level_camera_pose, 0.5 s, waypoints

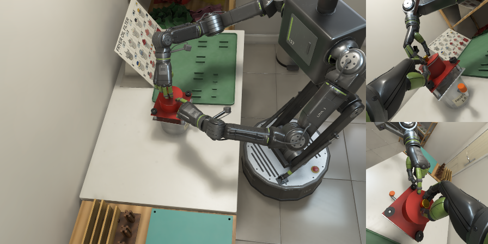R -161 1097 924, 0 100 0, -7 0 -100, 24, tips 15 27 124, 24 66 126, 6 66 126, -10 40 65, -21 39 59. L -105 1152 845, -41 81 41, 57 58 -57, 0, tips 33 -78 95, 29 -111 121, 5 -40 64, -10 -38 58, -22 -37 55. Base. Camera 2087, -8 82 57, 100 9 0
R460774481500600500493500400024t500500500i500500500m500500500r500500500l500500500 L474788461459581541557558443000t500500500i500500500m500500500r500500500l500500500 B500500500

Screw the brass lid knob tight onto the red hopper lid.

R460774481500600500474500403004t503523493i498488496m500489495r500500497l501501497 L474789461460582540558557442000i500510504
